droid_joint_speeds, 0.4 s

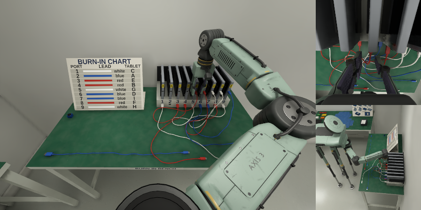R joints 62 104 -81 79 102 -101 18, 764 -204 959, 0 0 -100, 3 -100 0, 33. Torso joints 618. Base. Head 0 43. Camera 239 0 1352, 73 0 -69, 0 -100 0

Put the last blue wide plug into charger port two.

[0.05, 0.04, 0.16, 0.69, 0.16, 0.06, 0.18, 0.73, 0.003, 0.000, 0.000, 0.000, 0.00, 0.00]
